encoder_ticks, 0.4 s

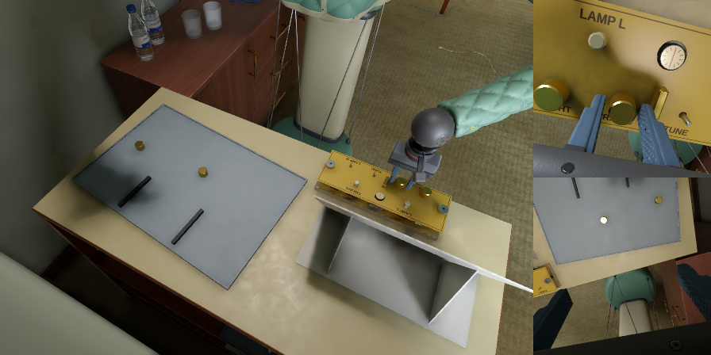R joints 115 35 -94 101 -69 96 -114, 736 -80 1364, 0 0 -100, 0 -100 0, 110. L joints 35 83 -58 123 72 -74 44, 538 495 895, 0 0 -100, 7 -100 0, 35. Torso joints 773. Camera 1184 457 1660, -49 -30 -82, -53 85 1
3353,2447,974,3196,1267,3137,753,110,2446,2991,1389,3445,2865,1204,2554,35,773

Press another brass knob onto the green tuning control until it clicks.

3353,2447,974,3196,1267,3137,753,110,2470,2978,1409,3462,2881,1158,2571,38,773
